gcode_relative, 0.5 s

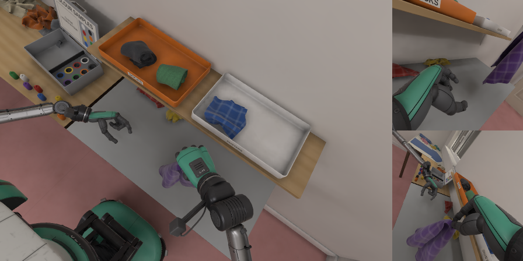R 456 -113 410, 14 26 -96, 40 87 29, 0, tips 15 39 125, 17 53 126, 7 45 63, -10 43 56, -22 41 51. L 455 167 186, -18 -80 -57, -96 27 -8, 32, tips 15 -15 124, 15 -79 125, 7 -44 75, -10 -40 66, -22 -39 59. Base. Camera 322 -179 978, 38 15 -91, 58 -81 11

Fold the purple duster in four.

T1 G91 G1 X-5.9 Y1.0 Z-0.2 A-0.9 B0.5 C12.0 S0.3
T2 G91 G1 X0.0 Y0.0 Z0.0 A0.0 B0.0 C0.0 S32.0
